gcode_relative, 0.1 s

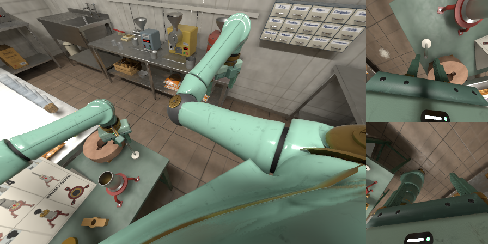R 430 -374 350, 0 0 -100, 0 -100 0, 110. L 476 91 171, -1 0 -100, -2 100 0, 33. Base. Camera 101 -33 683, 55 -27 -79, -44 -90 0

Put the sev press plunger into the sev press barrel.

T2 G91 G1 X0.0 Y-0.5 Z-9.8 A0.0 B0.0 C0.0 S27.3
